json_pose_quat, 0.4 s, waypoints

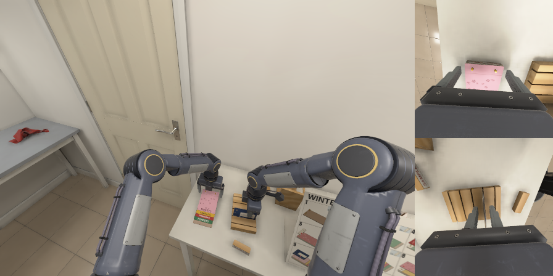R 424 -185 95, 0 0 -100, -98 20 0, 26. L 555 -17 33, 0 0 -100, -25 -97 0, 104. Base. Camera 61 -1 774, 79 0 -61, 0 -100 0
{"right": {"position": [0.424, -0.185, 0.095], "rotation": [0.000, -0.631, 0.776, 0.003], "gripper": 0.026}, "left": {"position": [0.555, -0.017, 0.033], "rotation": [0.001, -0.992, 0.127, 0.000], "gripper": 0.104}, "base": [0.000, 0.000, 0.000]}

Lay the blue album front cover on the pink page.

{"right": {"position": [0.423, -0.184, 0.089], "rotation": [0.002, -0.632, 0.775, 0.001]}, "left": {"position": [0.555, -0.016, 0.033]}}
